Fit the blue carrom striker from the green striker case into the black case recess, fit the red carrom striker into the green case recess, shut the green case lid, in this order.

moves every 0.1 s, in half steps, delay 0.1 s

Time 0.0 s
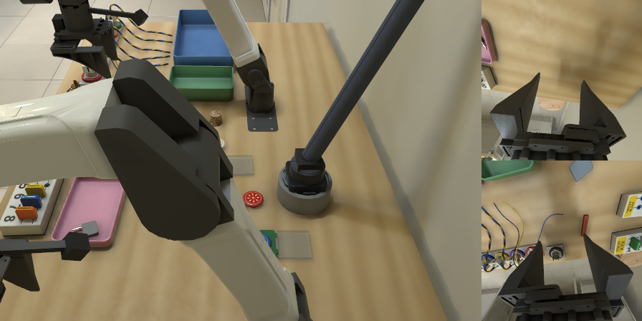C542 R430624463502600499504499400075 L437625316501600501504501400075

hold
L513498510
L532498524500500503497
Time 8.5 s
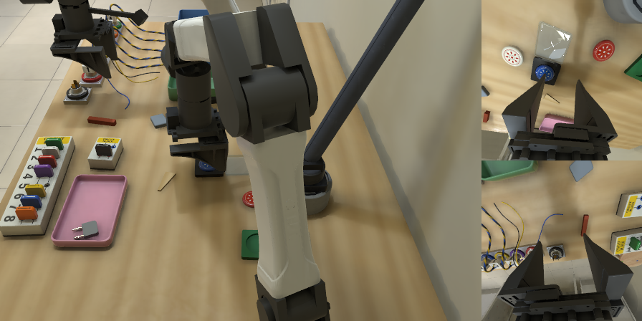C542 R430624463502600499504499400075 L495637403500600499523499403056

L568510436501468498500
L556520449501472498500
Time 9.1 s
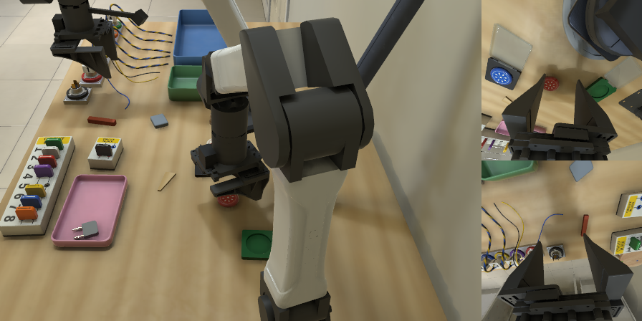C542 R430624463502600499504499400075 L507642389501600499546498411056

hold
hold
L482498501501500498500
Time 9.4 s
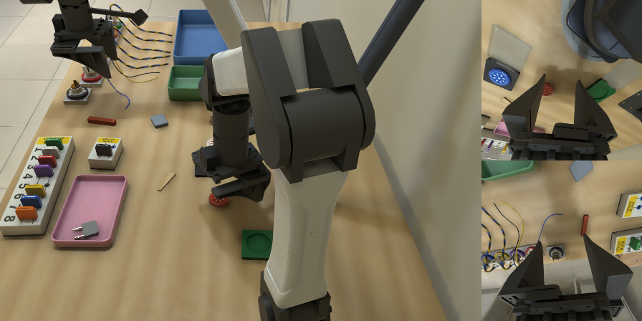C542 R430624463502600499504499400075 L508643389501600499546498411056

L458498503500500497500
L441498506
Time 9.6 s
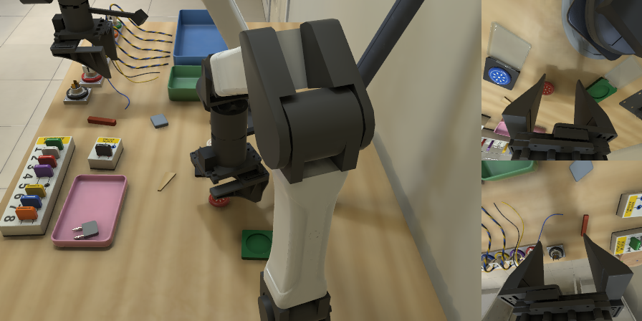C542 R430624463502600499504499400075 L506643388501600498546498411056

L434498505502500497500
L445498504
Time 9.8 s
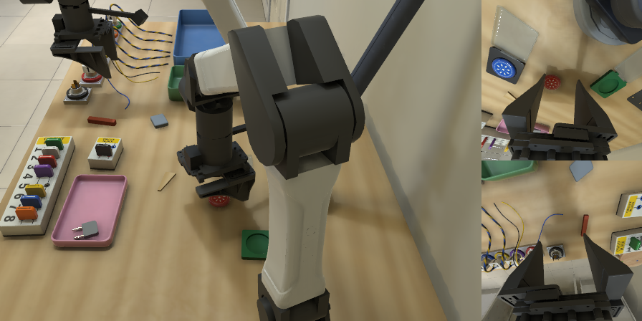C542 R430624463502600499504499400075 L499642389502600498546498411056

L460496503
L478498503
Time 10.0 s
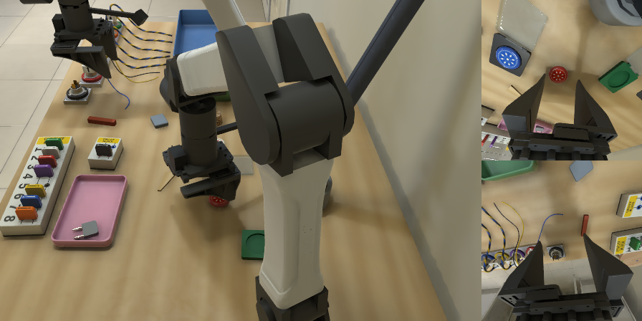C542 R430624463502600499504499400075 L494642389502600499546498411056

hold
hold
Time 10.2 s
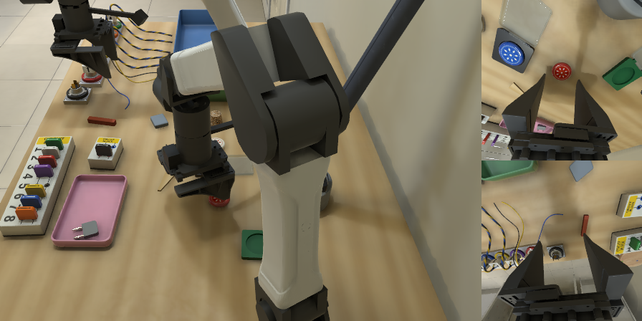C542 R430624463502600499504499400075 L493642389502600499546499411056

hold
L498518499498500499497
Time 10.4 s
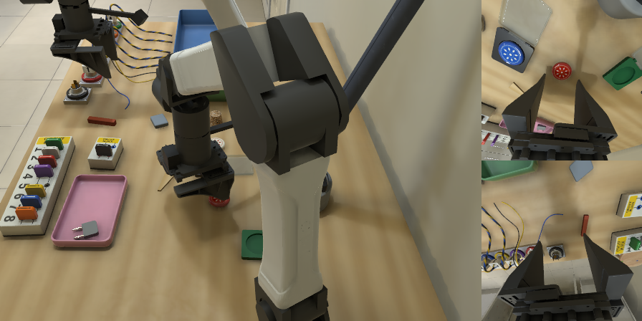C542 R430624463502600499504499400075 L492642389502600499546499411056

L498534496497502500500
L498542493
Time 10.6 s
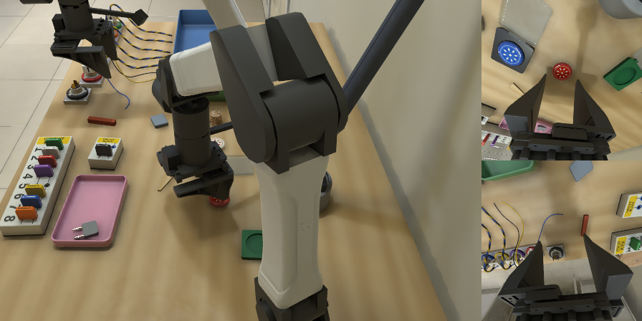C542 R430624463502600499504499400075 L492644389501600499546499411053

L500538493496500499500
L502530494
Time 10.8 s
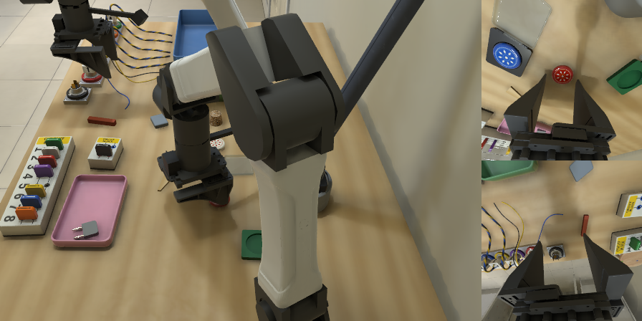C542 R430624463502600499504499400075 L492647389501600499545499411053

L501524496
L501518496497498500497
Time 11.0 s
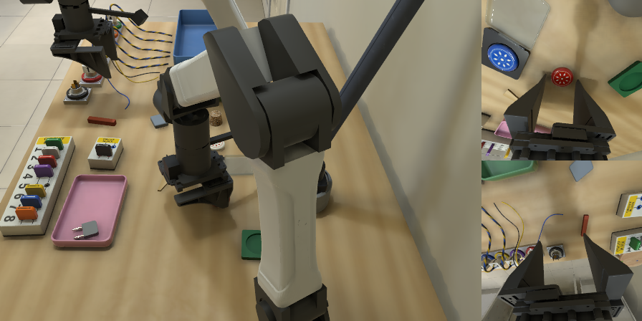C542 R430624463502600499504499400075 L493648389502600499545498411053

hold
hold
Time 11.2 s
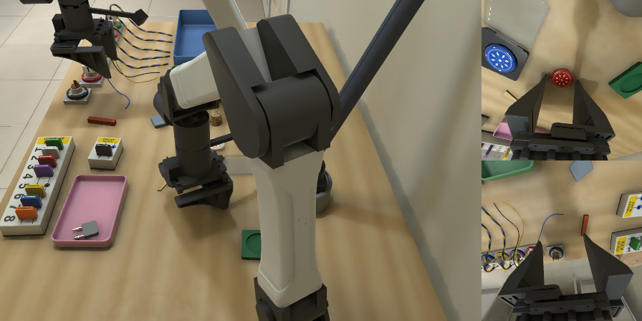C542 R430624463502600499504499400075 L493649389501600499546498411050

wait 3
L497496500500500503500
L495486504502500504487
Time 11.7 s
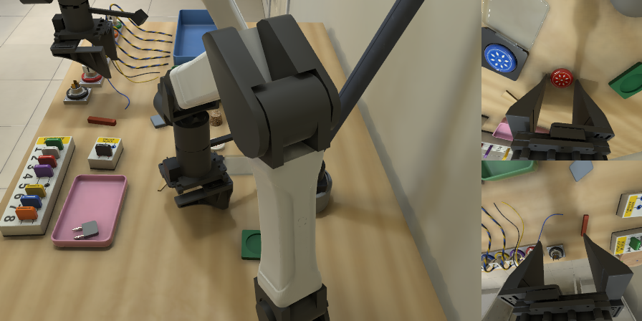C542 R430624463502600499504499400075 L493649389502600499546498411050

L493484502
L494484505
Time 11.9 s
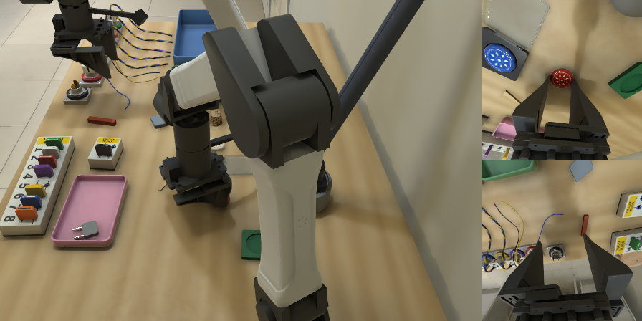C542 R430624463502600499504499400075 L493649389502600498546498411040

L494484508505500504495
hold
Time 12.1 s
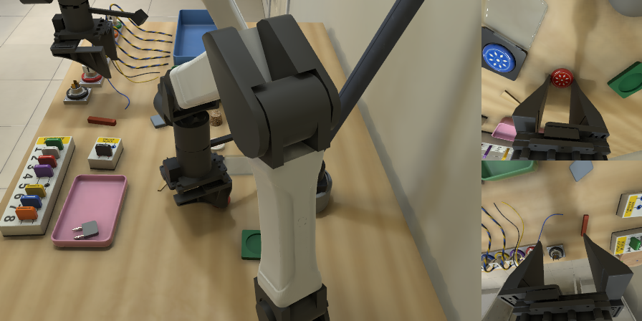C542 R430624463502600499504499400075 L493649389502600498546497411039

hold
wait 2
L495480506
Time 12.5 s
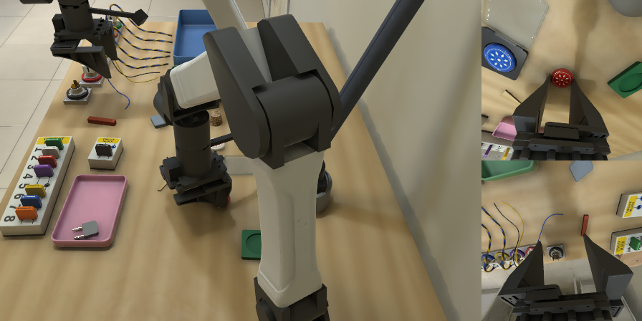C542 R430624463502600499504499400075 L493649389502600498546498411039

L498470503502502504500
L504452491502508504500
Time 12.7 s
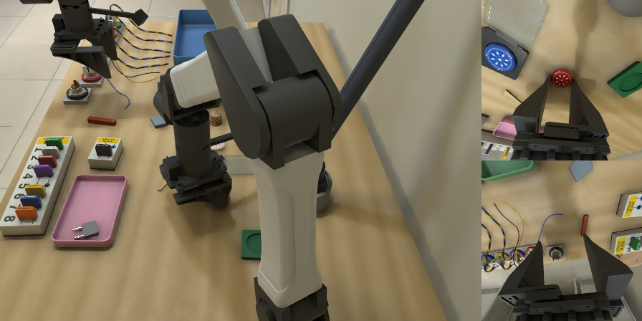C542 R430624463502600499504499400075 L493648389502600498546498411039

L515442476503516502500
L537448450502528501500
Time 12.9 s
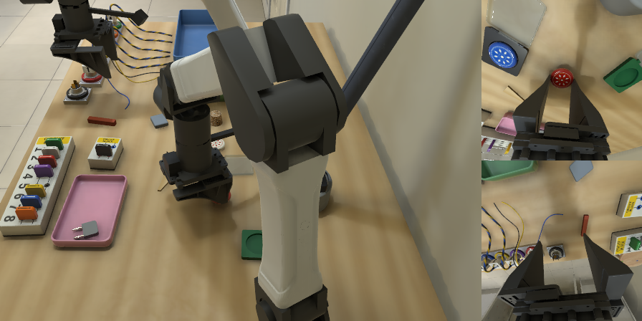C542 R430624463502600499504499400075 L494644387502600498543498410039

L554466428498536499500
L566484412497540498500
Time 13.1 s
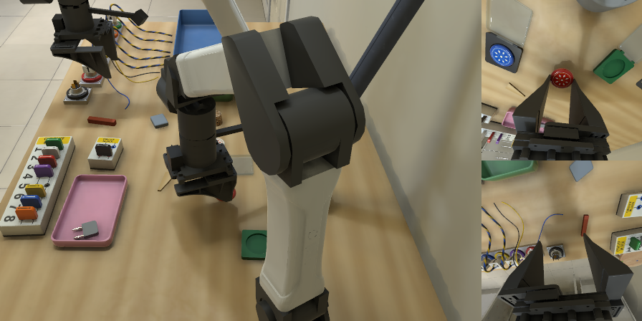C542 R430624463502600499504499400075 L497639383501600499534499406039

L563498410497540498500
L558508423501538498500
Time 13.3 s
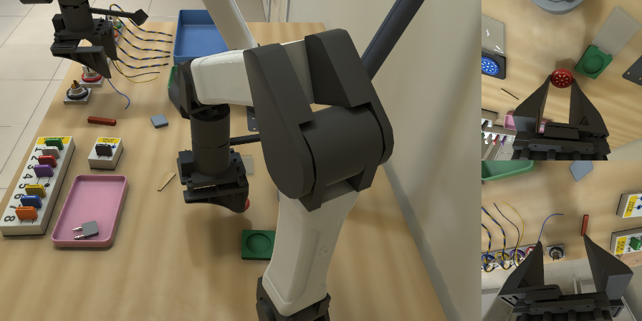C542 R430624463502600499504499400075 L503638374501600499521498402039

L548518439503532500500
L533524460503522500500
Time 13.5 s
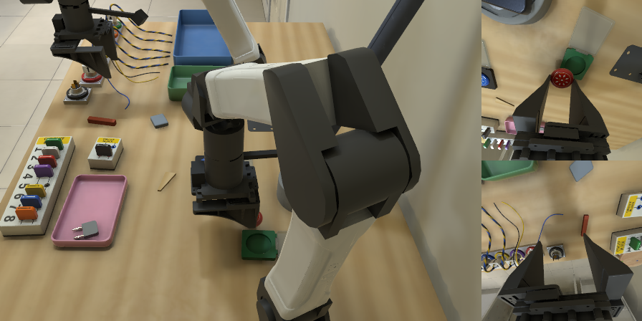C542 R430624463502600499504499400075 L508639367501600499509499400039

L520524477501514498500
L509516492
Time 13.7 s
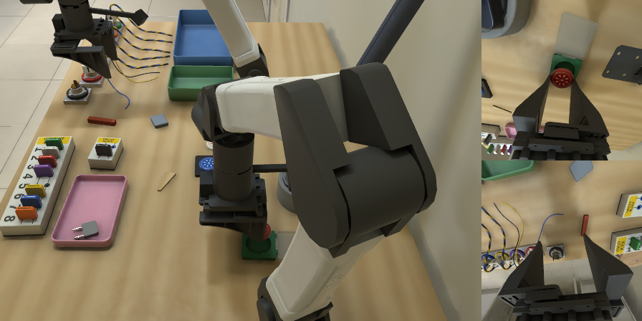C542 R430624463502600499504499400075 L511642364502600499504499400039

L505506496503504500500
hold
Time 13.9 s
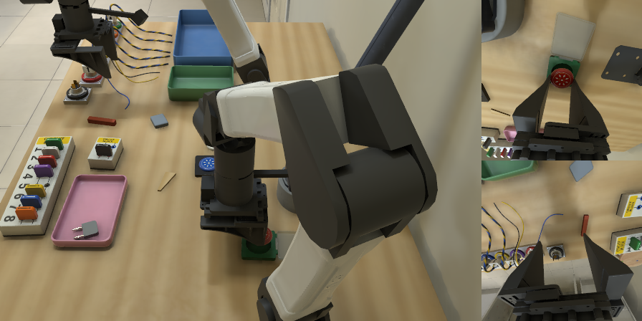C542 R430624463502600499504499400075 L511643363502600498502498400039

hold
L500514497500502500500
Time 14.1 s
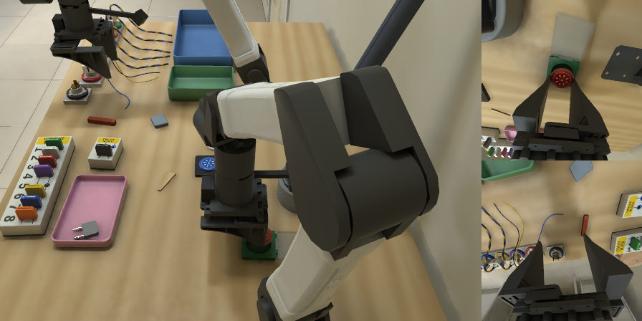C542 R430624463502600499504499400075 L511643363502600499502499400039

L496526495497502500500
L496530495
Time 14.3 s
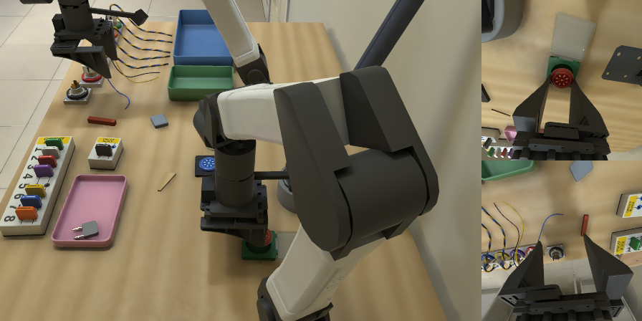C542 R430624463502600499504499400075 L511644363501600499502499400039

L497528498
L500522497499500502500
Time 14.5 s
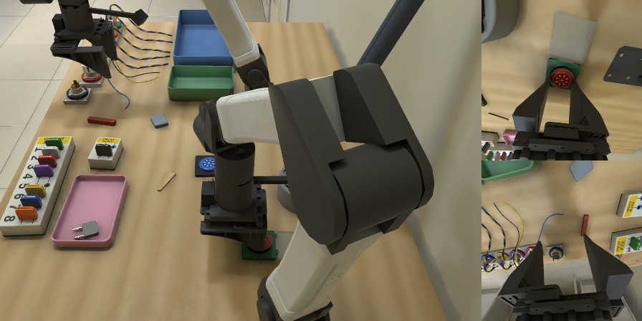C542 R430624463502600499504499400075 L510646363501600498501498400039

L500518497499498502500
L500514497497498500500
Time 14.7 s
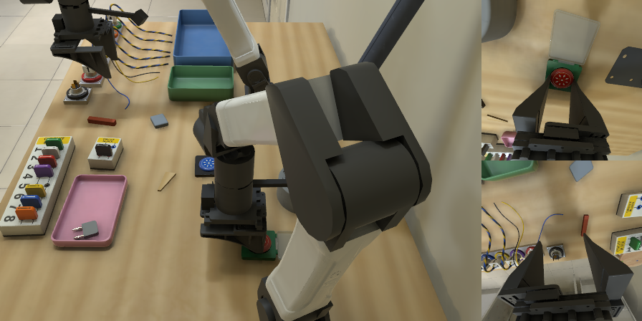C542 R430624463502600499504499400075 L511648363501600498502498400039

hold
hold
R516498475493496500500 L500508497497498500510
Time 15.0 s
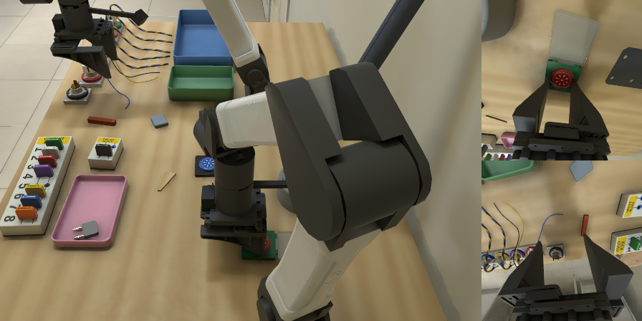C542 R430624463502600499504499400075 L511648363501600498502498400039

R535496446487490498494 L498506499497498500506
R554494425481486496500 L496492502500498503500
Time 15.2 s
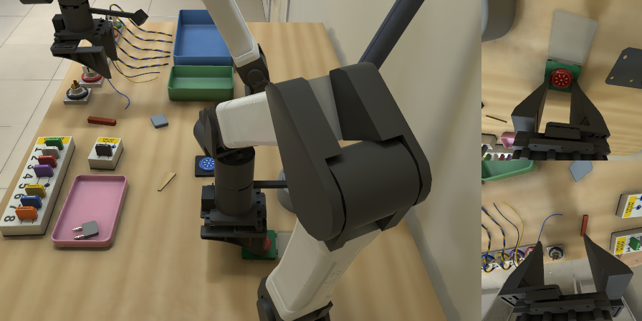C542 R431624462502600498505498400075 L511648363501600498502498400049

R562490411478482496488 L496476505502500504505
R567492408477482498500 L507456508504500505500
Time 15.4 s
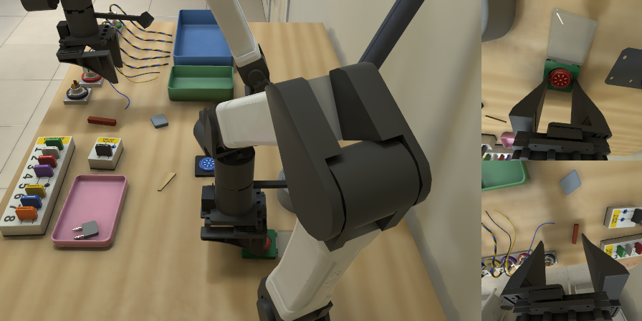C542 R436625455505600492510492401069 L511648362501600498502498400045

R567494408476482495488 L524446511504502508524
R570498407475482494500 L553458502502502511500
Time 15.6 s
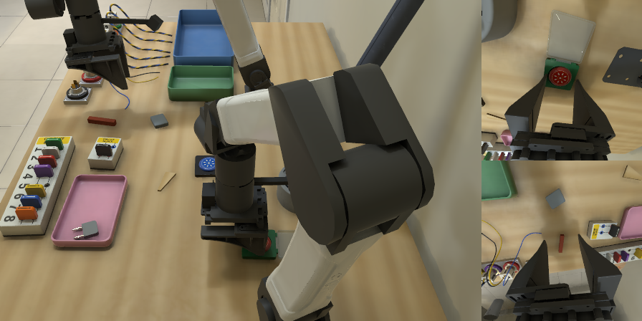C542 R443624446508599485516484403057 L511645362501600498502498400052

R574498405475482494488 L575480494498502513503
R578500406475482494500 L576502495498502513500
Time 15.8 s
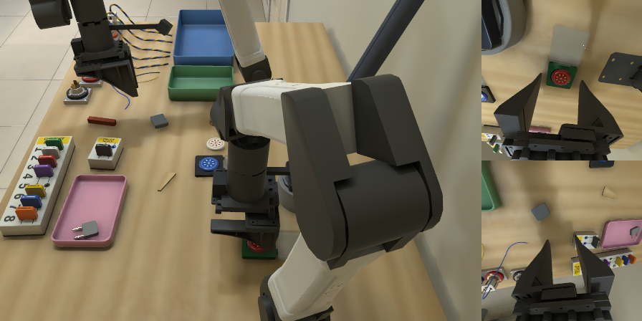C542 R449624437513597478521476405045 L516641363498600498501498400069

R578498406475482494488 L565520496498500513500
R577498408476482492500 L543528492
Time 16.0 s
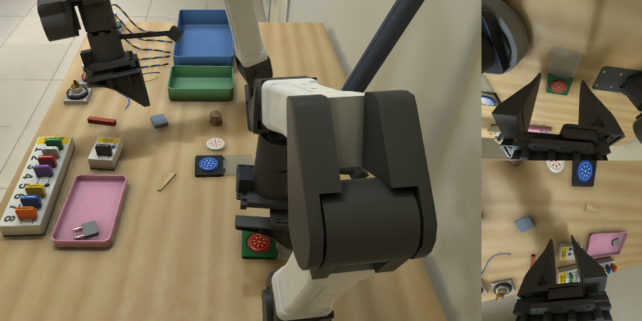C542 R457624428517594471526468409033 L524640364494600499500499400072

R575498406476482492489 L523528492496500505500
R574500405476480492500
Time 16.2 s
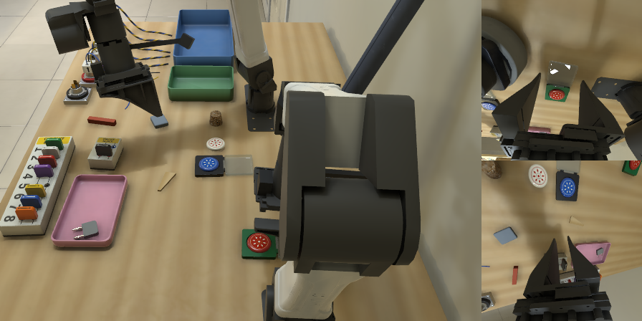C542 R465625419522591466531460414021 L529642363491600499500499400072

R574504405476480492490 L501512496498500503500
R575510406477482490500
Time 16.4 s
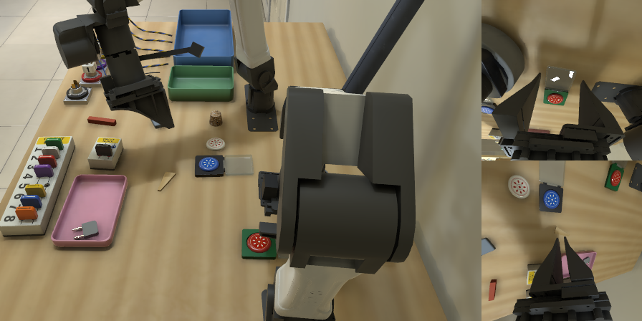C542 R472625409528588461535453419010 L531644363491600498500498400072

R577518405478482489500
R575522406480480487500
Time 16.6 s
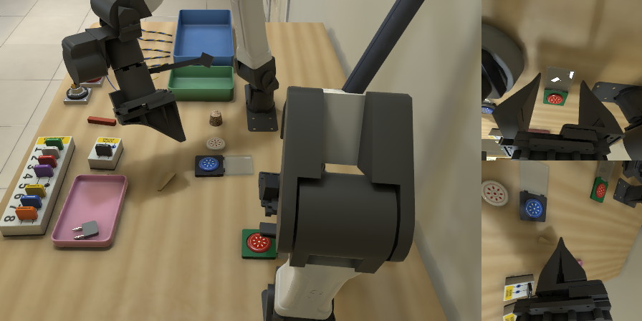C542 R479626400533584456539446426000 L531644363490600498500498400072

R576526409480480487500
R578530413481480486500
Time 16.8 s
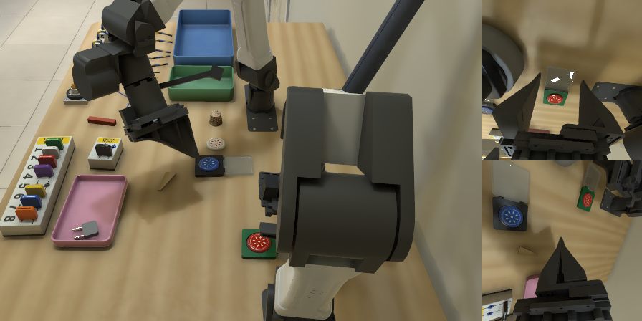C542 R485627391538579452542439433000 L531644363490600498500498400072

R575532416481482486500
R568536423481482488500
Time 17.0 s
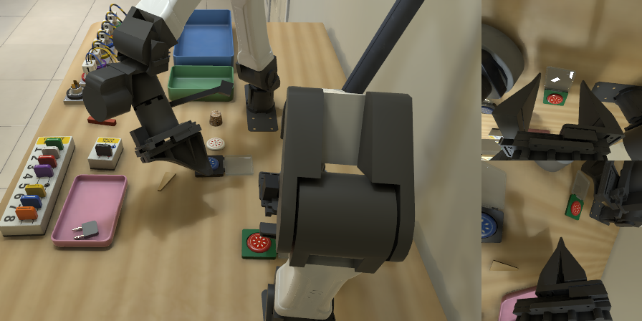C542 R493629382544574449544433440000 L531644363490600498500498400072

R558536439484486491500
R542534457494492495500
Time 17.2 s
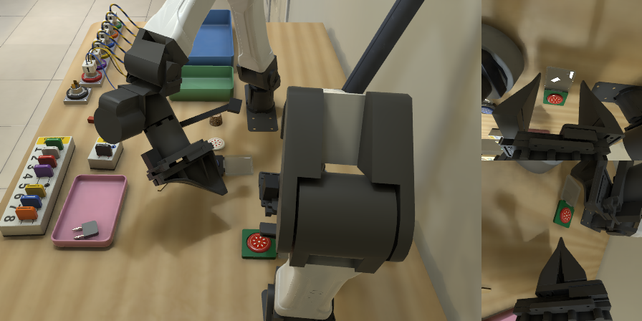C542 R499632374549569447545427448000 L531644363490600498500498400072

R529532474
R517524488
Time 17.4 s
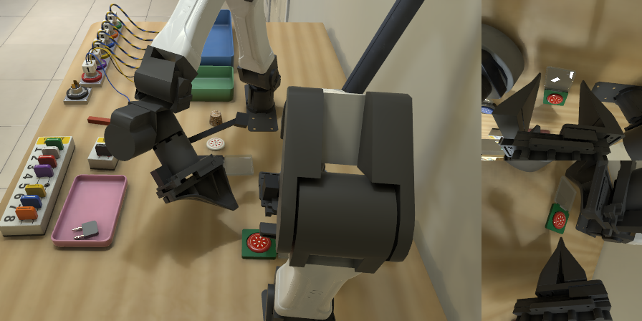C542 R503634369552566445546425452000 L531644363490600498500498400072

R508518496503500500500
hold
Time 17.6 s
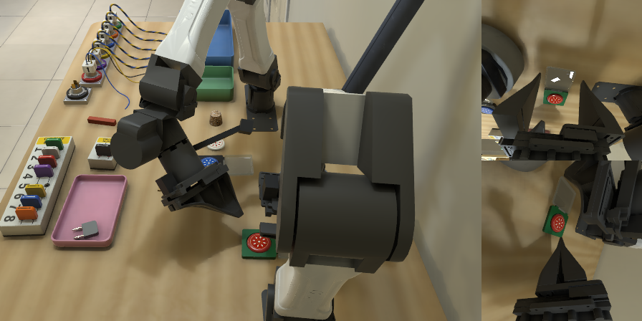C542 R505636368552566446546425453000 L531644363490600498500498400072

hold
R511518496501500498500 L496518499
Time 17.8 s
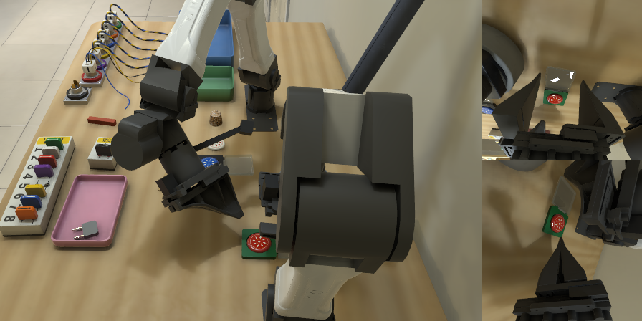C542 R505636367552566446546425453000 L531644363490600498500498400072

R520526490499498494500 L494530501499500502496
R527532488499496494500 L494534501
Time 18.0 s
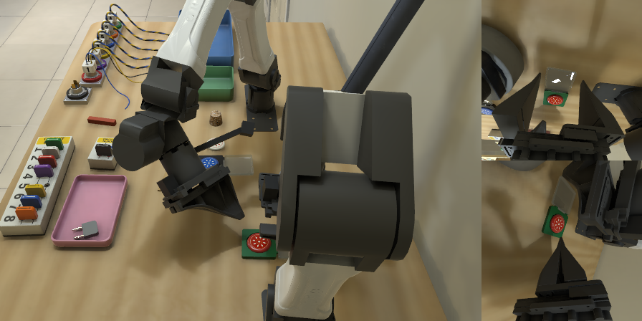C542 R506636367553565445545424453000 L531645363491600498500498400071

R528534486498496496500 L494528501500500503500
R527530488 L496522499
